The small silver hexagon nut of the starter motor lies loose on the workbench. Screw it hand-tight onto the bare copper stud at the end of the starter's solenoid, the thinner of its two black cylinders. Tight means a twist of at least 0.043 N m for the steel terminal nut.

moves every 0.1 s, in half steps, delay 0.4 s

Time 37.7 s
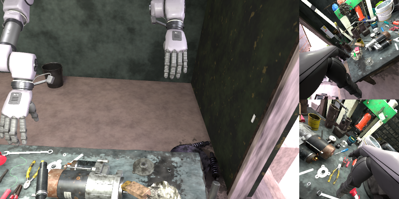C534 R406629391500600500500500400096t515488623i526605624m505606625r484606622l460602603e378536479 L524585437500600500499500600096t515512623i526395624m505394625r484394622l460398603e525542543

hold
Rm500498500
Rm500481499r501490501l500498501
Rm500456485r504458494l505476507
Rm500445462r505437467l511447495
Ri500499500m500460457r503450447l512440467
Rm500483470r501479458l507463454
Rr500497480l501491466
Ri500501500m500499494r500499493l499502485
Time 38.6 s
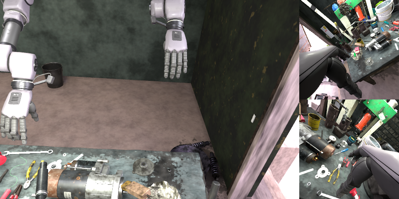C534 R406629391500600500500500400080t515488623i526605624m505560609r488561613l466574609e378536479 L524585437500600500500500600096t515512623i526395624m505394625r484394622l460398603e525542543

Rm500500495r500500495l500501494
B501500502
B503499509
B506499518
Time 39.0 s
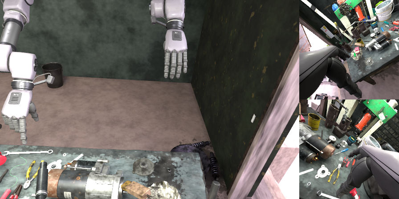C534 R406629391500600500500500400071t515488623i526605624m505543578r489539570l473538563e378536479 L524585437500600500500500600096t515512623i526395624m505394625r484394622l460398603e525542543

B509498528
B513498537
B515497544
B518497552
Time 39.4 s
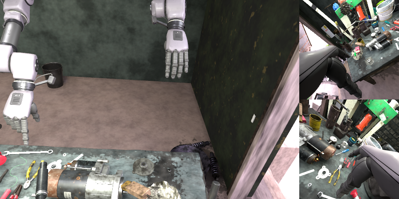C534 R409629390500600500503500400072t515488623i526605625m505544574r489540566l473538560e379536477 L526585439500600500497500600096t515512623i526395624m505394625r484394622l460398603e525542545

B520497558
B523497565
B524496570
B525496575
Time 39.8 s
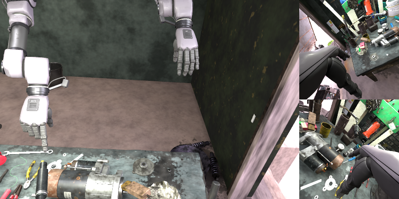C534 R426629384500600500514500401072t515488623i526605625m505544574r489540566l473538560e385536468 L536585446500600500486500599096t515512623i526395624m505394625r484394622l460398603e524542549

B526496577
B527496578
B528496581
B527496580
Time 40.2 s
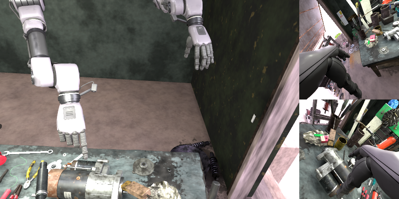C534 R462629377500600500537500407072t515488623i526605625m505544574r489540566l473538560e404536449 L555585463500600500463500593096t515512623i526395624m505394625r484394622l460398603e518542562

B527496580
B527496578
B526497574
B524497570
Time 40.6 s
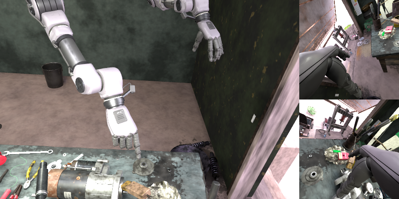C534 R500629380500600500558500419072t515488623i526605625m505544574r489540566l473538560e426536435 L569585486500600500442500581096t515512623i526395624m505394625r484394622l460398603e510542573

B522497565
B520496560
B518497553
B516497546
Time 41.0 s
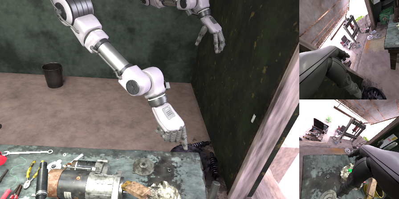C534 R531629389500600500573500432072t515488623i526605625m505544574r489540566l473538560e445536429 L577585507500600500427500568096t515512623i526395624m505394625r484394622l460398603e502542579

B513498538
B510498530
B507499520
B504499511
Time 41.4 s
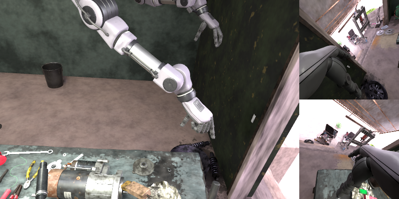C534 R555629402500600500584500446072t515488623i526605625m505544574r489540566l473538560e464536426 L580585526500600500416500554096t515512623i526395624m505394625r484394622l460398603e493542584

hold
hold
hold
hold
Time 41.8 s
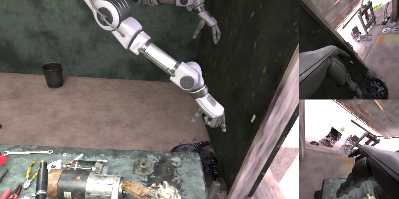C534 R566629409500600500588500453072t515488623i526605625m505544574r489540566l473538560e475536426 L581585535500600500412500547096t515512623i526395624m505394625r484394622l460398603e488542586

hold
R500506500e500506500 L500506500
R500516500e500516500 L500516500e500516500
R500528500e500528500 L500528500e500528500
R500538500e504534498 L500538500e500538500
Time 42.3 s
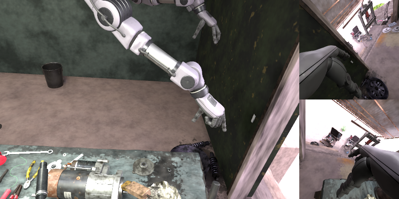C534 R566629409500600500588500453072t515488623i526605625m505544574r489540566l473538560e475536426 L581585535500600500412500547096t515512623i526395624m505394625r484394622l460398603e488542586

R500548500e516526492 L500548500e498544496
R502550499e526516485 L500552500e497546495
R502544499e514528493 L500546500e499542498
R500540500e502538499 L500540500e500540500
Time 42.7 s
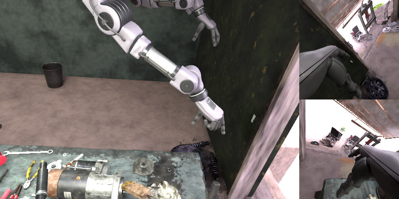C534 R566633409500600500588500453072t515488623i526605625m505544574r489540566l473538560e475539426 L581589535500600500412500547096t515512623i526395624m505394625r484394622l460398603e488546586

R498542501e504536498 L498540501e500540500
R502538499e496544502 L500536500e501538502
R502540499e504538498 L500540500e500542500
R499542503e498542501 L500542500e500542500
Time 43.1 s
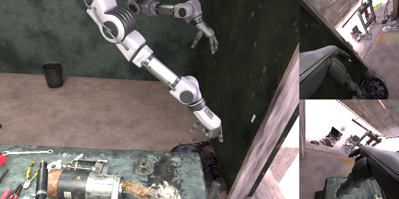C534 R566645409500600500588500453072t515488623i526605625m505544574r489540566l473538560e479547424 L581601535500600500412500547096t515512623i526395624m505394625r484394622l460398603e488558585

R502538499e496542502 L500538500e500540500
R500542500e505536497 L500540500e500540500
R500542500e500542500 L500542500e500542500
R502538499e495546503 L500540500e500540500
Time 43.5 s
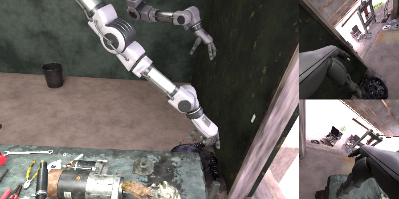C534 R566653409500600500588500453072t515488623i526605625m505544574r489540566l473538560e479554424 L581609535500600500412500547096t515512623i526395624m505394625r484394622l460398603e488564585

R500542500e498544501 L500540500e500542500
R500540500e496544502 L500540500e500540500
R500538500e489552505 L500538500e501540502
R498530501e476566514 L500530500e504536507
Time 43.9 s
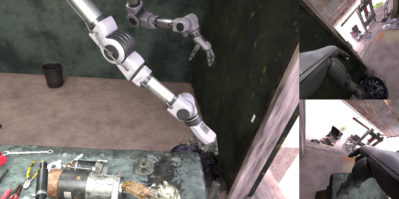C534 R566663409500600500588500453072t515488623i526605625m505544574r489540566l473538560e479565424 L581619535500600500412500547096t515512623i526395624m505394625r484394622l460398603e488576585

R500518500e481548512 L500518500e503524505
L500506500
hold
hold
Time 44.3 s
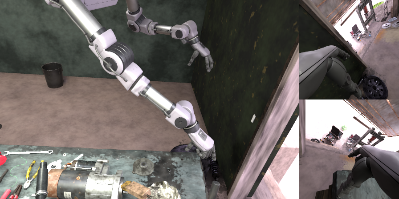C534 R566671409500600500588500453072t515488623i526605625m505544574r489540566l473538560e476577425 L581627535500600500412500547096t515512623i526395624m505394625r484394622l460398603e488584586

hold
hold
E496500
E479500
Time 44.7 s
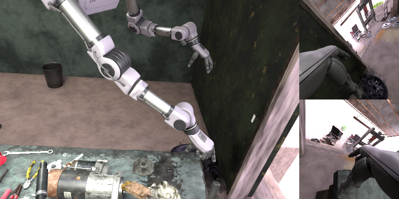C534 R566672409500600500588500453072t515488623i526605625m505544574r489540566l473538560e475579426 L581628535500600500412500547096t515512623i526395624m505394625r484394622l460398603e488585586

E450500
E416500
E387500
E368500
E362500
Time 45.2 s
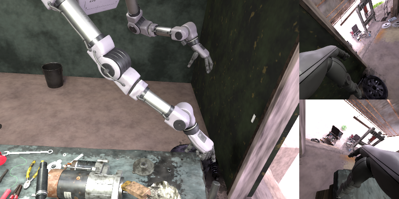C534 R566672409500600500588500453072t515488623i526605625m505544574r489540566l473538560e475579426 L581628535500600500412500547096t515512623i526395624m505394625r484394622l460398603e488585586

E372500
E395500
E428500
hold
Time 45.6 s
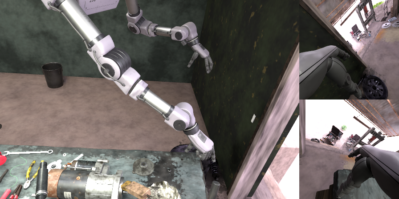C534 R566672409500600500588500453072t515488623i526605625m505544574r489540566l473538560e475579426 L581628535500600500412500547096t515512623i526395624m505394625r484394622l460398603e488585586

hold
hold
hold
hold
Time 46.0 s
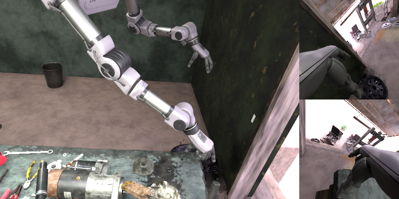C534 R566672409500600500588500453072t515488623i526605625m505544574r489540566l473538560e475579426 L581628535500600500412500547096t515512623i526395624m505394625r484394622l460398603e488585586

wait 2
R498498502497502492500t500503501i500497501
R494496501492504483500t500507501i499493501
R486494500489506477500t500510501i499490501
R486488498485506470500t500511501i499490500
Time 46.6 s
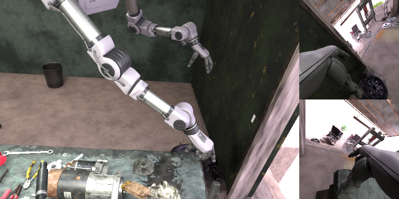C534 R566672409500600500588500453072t515488623i526605625m505544574r489540566l473538560e475579426 L581628535500600500412500547096t515512623i526395624m505394625r484394622l460398603e488585586

R484484496482504468500t500514500i499491498
R481482494480502466500t500514495i499490493
R479478494480500466500t500513490i499490489
R479474492480496467500t500511486i499491486
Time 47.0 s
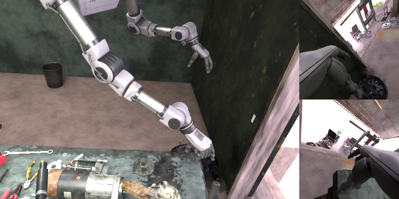C534 R565670409511599495586488451065t515490623i525597626m505544574r489540566l473538560e467586431 L581628535500600500412500547096t515512623i526395624m505394625r484394622l460398603e488585586

R477474491482490468500t500510489i499491491
R477474489481486470500t500510494i499491495
R475472489481480476500t500510498i499490499
R477470489482476478500t500506500i499495500e458510495
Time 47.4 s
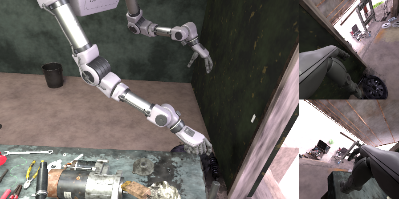C534 R562665407537591480578458454037t515510617i524581617m505544574r489540566l473538560e451595440 L581628535500600500412500547096t515512623i526395624m505394625r484394622l460398603e488585586

R476472485484474482500t500503500i499495500e464508494
R477474485485470486500
R477474485485468492500t500501500
R476476485484466496500t500502500
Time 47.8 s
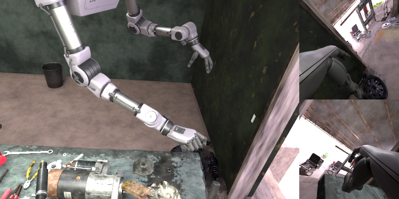C534 R558659406556579474573439469021t515521609i523571609m505544574r489540566l473538560e444597441 L581628535500600500412500547096t515512623i526395624m505394625r484394622l460398603e488585586

R477476485486466500500t500502500
R478476483487468505500t500500499i500497499
R478476483489468511500t501505498i500493498m500500497r500500498l500500498
R476478483488468515500t500499500i500500501m500500499r500500499l500500499
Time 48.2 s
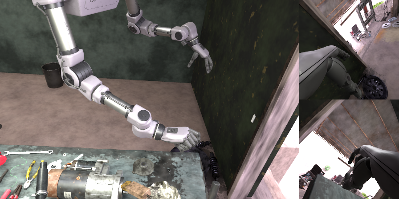C534 R553652402570569481570429496015t515525609i523566609m505544574r489540566l473538560e435599437 L581628535500600500412500547096t515512623i526395624m505394625r484394622l460398603e488585586

R476478483488472519500t500501501i500503501m500500501
R476478483489476523500r500500501l500500501
R476482483491480527500
R474484481492484533500
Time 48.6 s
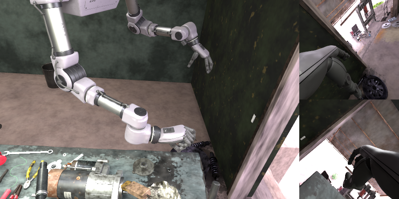C534 R548648400570571491571432518011t516527608i522563609m505544574r489540566l473538559e432599433 L581628535500600500412500547096t515512623i526395624m505394625r484394622l460398603e488585586

R474488481494492536500
R476492483496498536500
R477500487498502536500
R479506488500506536500
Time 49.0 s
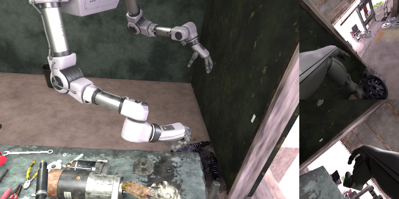C534 R541643396555583497577450539012t516528609i523566610m505544574r489540566l473538559e431598428 L581628535500600500412500547096t515512623i526395624m505394625r484394622l460398603e488585586

R485510488502510536500
R489516491504510535500
R493522493505508529500
R493526493503506523500
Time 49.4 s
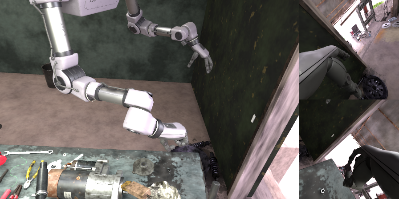C534 R535643392531595496588474541012t516528609i523566610m505544574r489540566l473538560e435598428 L581628535500600500412500547096t515512623i526395624m505394625r484394622l460398603e488585586

R494526495504502515500
R496524498505500511500
R498514498
R500508500500502502500
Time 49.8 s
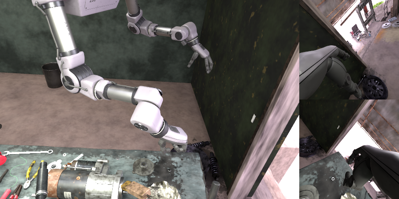C534 R532647390509600497594493534012t516528609i523566610m505544574r489540566l473538560e441597428 L581628535500600500412500547096t515512623i526395624m505394625r484394622l460398603e488585586

hold
R502500500500500500500
hold
hold
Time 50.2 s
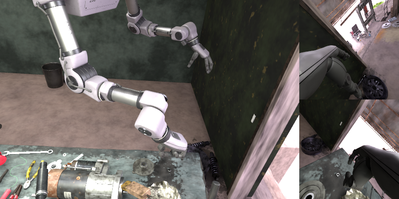C534 R531651390500600500594500533012t516528609i523566610m505544574r489540566l473538560e445595427 L581628535500600500412500547096t515512623i526395624m505394625r484394622l460398603e488585586

hold
R502512500500492500500
R504524498500482500500
R506532497500472500500
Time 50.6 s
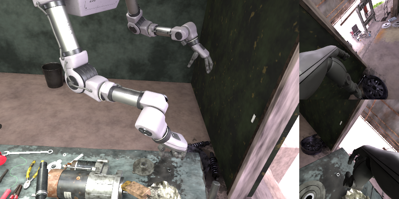C534 R531652390500600500595500533012t516528609i523566610m505544574r489540566l473538560e445595427 L581628535500600500412500547096t515512623i526395624m505394625r484394622l460398603e488585586

R506540497500466500500
R506544497500464500500
R506544499500466500500
R504534500500474500500
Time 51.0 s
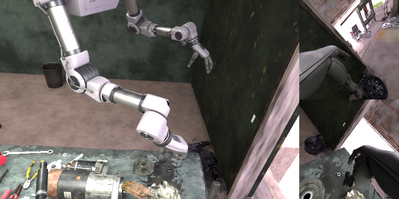C534 R531655390500600500591500541012t516528609i523566610m505544574r489540566l473538560e447595425 L581628535500600500412500547096t515512623i526395624m505394625r484394622l460398603e488585586

R500520500500484500500
R498512500500490500500
R500506500
R502502500500498500500
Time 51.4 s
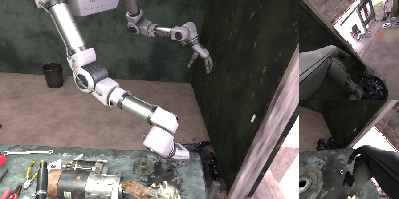C534 R533665389500600500576500565012t516528609i523566610m505544574r489540566l473538560e458588417 L581628535500600500412500547096t515512623i526395624m505394625r484394622l460398603e488585586

hold
hold
hold
hold
